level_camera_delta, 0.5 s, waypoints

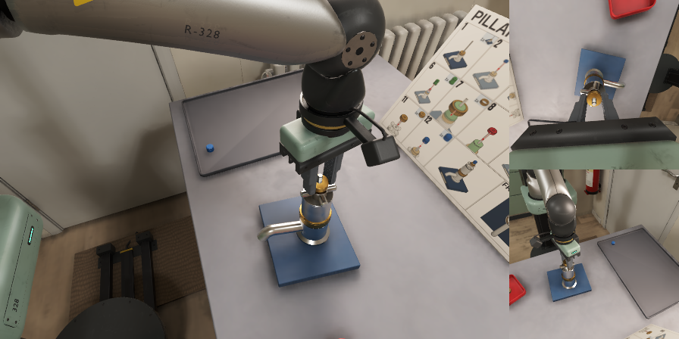R 68 352 269, 0 100 0, -88 0 -48, 26. Base. Camera 530, -7 76 64, 100 9 0

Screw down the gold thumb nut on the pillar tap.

R500501500500620500474 B500500500
